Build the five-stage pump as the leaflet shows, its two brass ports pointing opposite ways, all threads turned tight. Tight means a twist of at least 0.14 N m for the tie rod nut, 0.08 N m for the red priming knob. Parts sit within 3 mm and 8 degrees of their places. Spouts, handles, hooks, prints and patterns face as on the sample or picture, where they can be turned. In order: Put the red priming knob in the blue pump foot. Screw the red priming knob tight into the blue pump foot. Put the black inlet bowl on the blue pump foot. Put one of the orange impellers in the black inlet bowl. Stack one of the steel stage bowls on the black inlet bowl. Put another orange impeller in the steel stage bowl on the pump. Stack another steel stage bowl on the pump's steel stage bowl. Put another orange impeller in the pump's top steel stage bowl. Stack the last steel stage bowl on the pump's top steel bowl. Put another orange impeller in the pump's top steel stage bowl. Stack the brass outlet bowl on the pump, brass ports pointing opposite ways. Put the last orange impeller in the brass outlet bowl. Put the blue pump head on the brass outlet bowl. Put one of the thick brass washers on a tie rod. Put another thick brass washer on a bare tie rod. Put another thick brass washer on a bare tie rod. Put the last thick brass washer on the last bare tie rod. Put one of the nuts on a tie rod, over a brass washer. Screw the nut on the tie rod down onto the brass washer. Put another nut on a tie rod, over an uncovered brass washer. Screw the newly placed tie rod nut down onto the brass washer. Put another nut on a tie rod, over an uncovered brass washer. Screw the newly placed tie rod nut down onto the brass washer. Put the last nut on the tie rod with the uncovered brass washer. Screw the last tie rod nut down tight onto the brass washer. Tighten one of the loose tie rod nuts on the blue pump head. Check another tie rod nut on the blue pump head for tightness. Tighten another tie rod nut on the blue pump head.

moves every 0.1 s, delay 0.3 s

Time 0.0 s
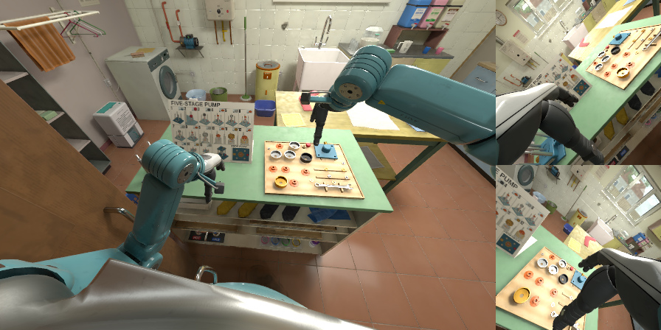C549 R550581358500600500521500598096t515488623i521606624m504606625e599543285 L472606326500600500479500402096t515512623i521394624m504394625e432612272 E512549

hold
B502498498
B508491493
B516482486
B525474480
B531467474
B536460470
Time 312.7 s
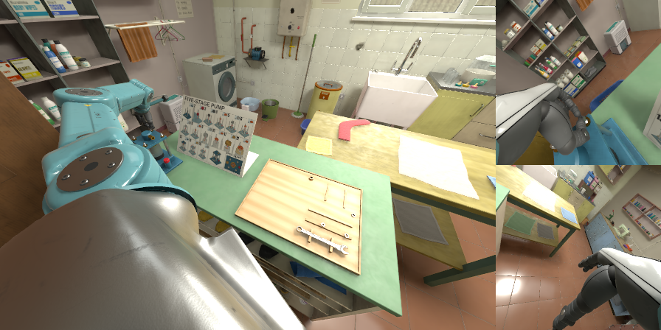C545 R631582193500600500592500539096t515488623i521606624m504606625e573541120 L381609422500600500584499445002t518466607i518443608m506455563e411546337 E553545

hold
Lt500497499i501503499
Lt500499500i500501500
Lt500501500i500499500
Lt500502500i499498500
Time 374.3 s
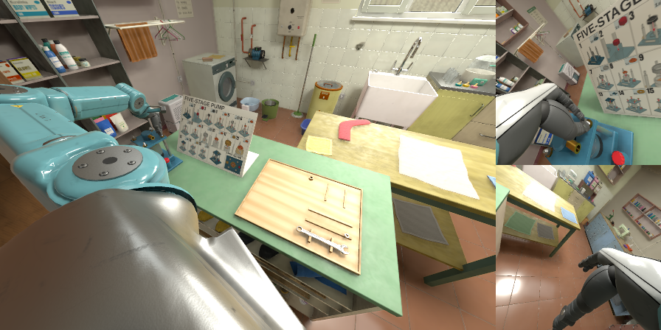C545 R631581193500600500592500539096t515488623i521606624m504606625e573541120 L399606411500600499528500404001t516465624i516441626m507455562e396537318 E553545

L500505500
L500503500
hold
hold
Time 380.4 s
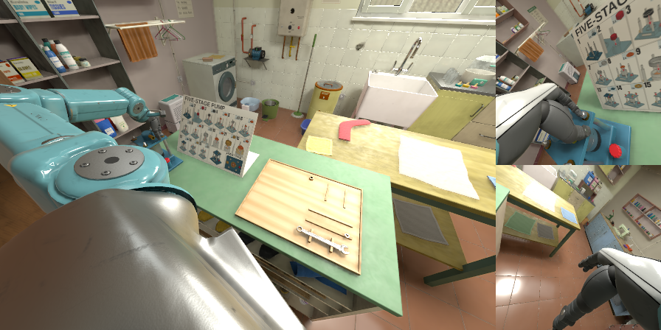C545 R631581193500600500592500539096t515488623i521606624m504606625e573541120 L400608408499600500528500404012t515471625i514430626m506457574e395536316 E553545

L482499491
L492500479
L507500481t496495499
L520500493t499499500
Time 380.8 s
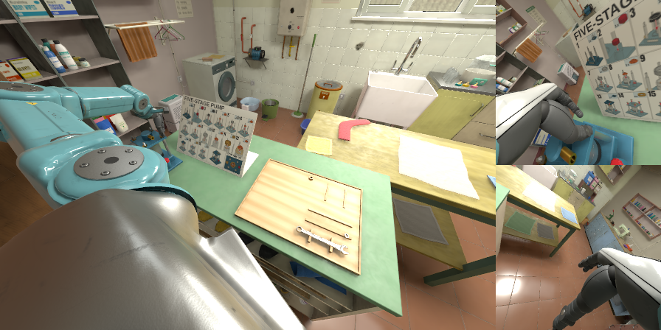C545 R631582193500600500592500539096t515488623i521606624m504606625e573541119 L399608414500600499527499404013t519474625i515436625m506457574e398538321 E553545

L518500508
L508501521i501506499
L490500519
L480500507i500501500
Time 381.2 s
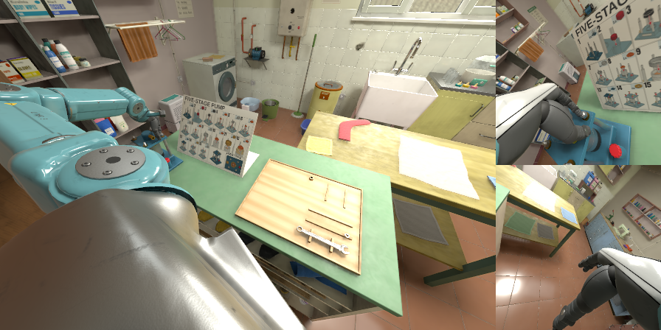C545 R631581193500600500592500539096t515488623i521606624m504606625e573541120 L400608408499600500528500404012t515471624i514430626m506457574e396536316 E553545

L480500498
L486500497t496495499
Lt496493498
Lt499495499
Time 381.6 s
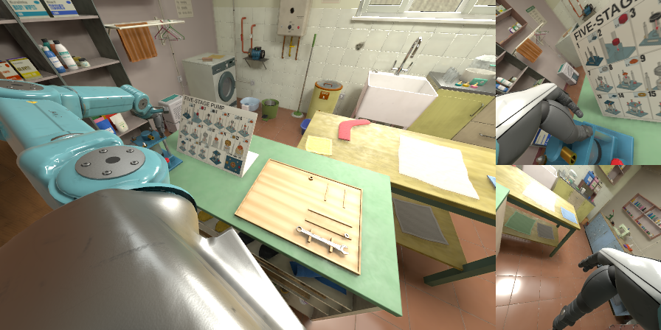C545 R631582193500600500592500539096t515488623i521606624m504606625e573541119 L399608414500600499527499404014t519475625i515436625m506457574e398537322 E553545

Lt500498500
Lt501499500
L500500498
L504500488e493499488
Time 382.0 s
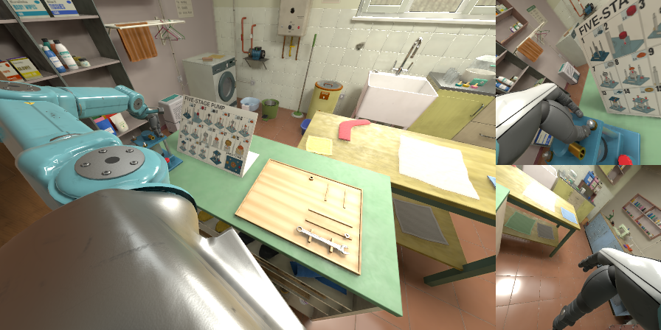C545 R631581192500600500592500539096t515488623i521606624m504606625e573541119 L395608413500600499528499404010t514471624i515435626m506457574e398537321 E553545

L510500479t502501500
L517500486t501501500
L519500500
L513501516t500501500
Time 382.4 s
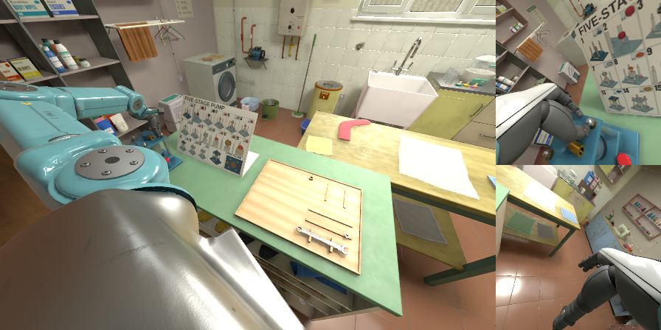C545 R631581192500600500592500539096t515488623i521606624m504606625e573541119 L396608411500600499528500404009t514470624i515435626m506457574e397537319 E553545

L500500523i501507498
L485499514i500503499
L480500499i500501500
L487500484t497498500i500499501
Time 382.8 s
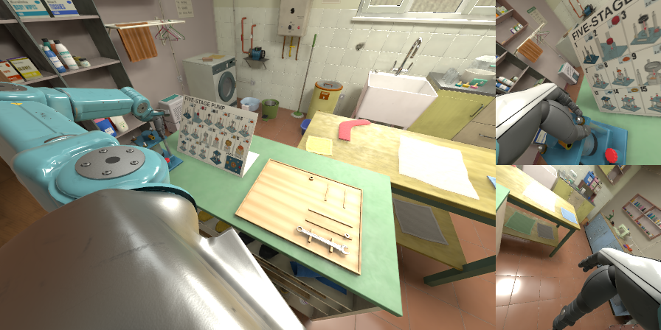C545 R631582193500600500592500539096t515488623i521606624m504606625e573541119 L402608410500600500528500404010t515471624i515433626m506457574e397537319 E553545

L499500478t494495499i500499500
L515500486
L521500500t500499500
L514500516
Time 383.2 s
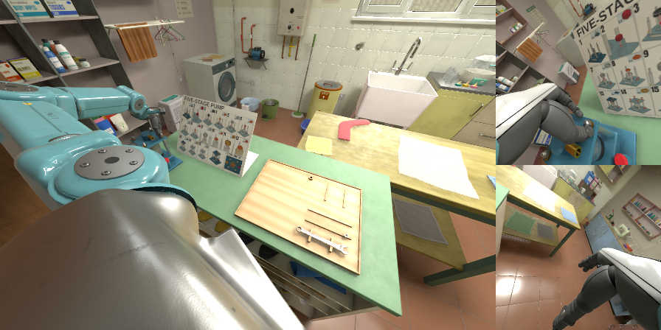C545 R631582193500600500592500539096t515488623i521606624m504606625e573541120 L396608411500600499528499404012t517474625i515436626m506457574e397537319 E553545

L500501523i501507499
L485500514i500503500
L479500499i500501500
L487500484e491498485
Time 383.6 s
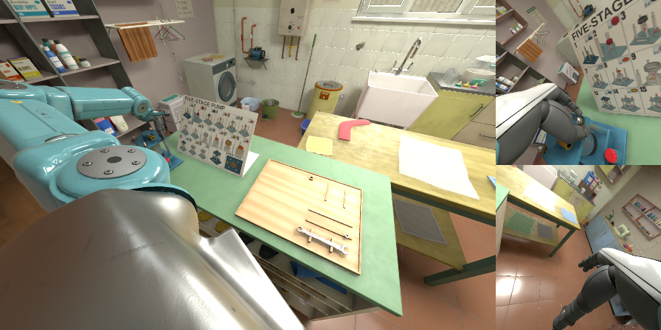C545 R631582193500600500592500539096t515488623i521606624m504606625e573541120 L402608410500600500528500404011t515471624i515433625m506457574e397536319 E553545

L499500477t494495499e488496478
L515500486t497497499
L520500500t500499499
L514501516
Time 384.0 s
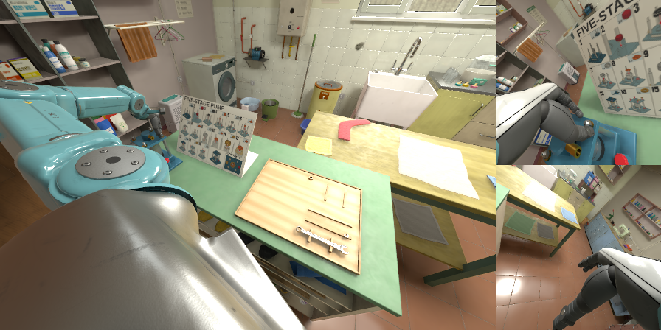C545 R631582193500600500592500539096t515488623i521606624m504606625e573541120 L396608411500600499528499404012t517473625i515436625m506457574e397536319 E553545

L500501523t501501500i501506499
L485500514
L479500499i500501500
L487499484
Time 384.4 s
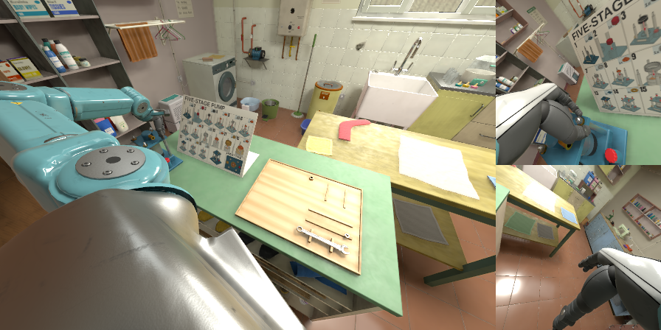C545 R631581193500600500592500539096t515488623i521606624m504606625e573541120 L402608410500600500528500404010t515470624i515434626m506457574e397536319 E553545

L499500477t494495499
L515500486
L520500501t499499500
L514500516
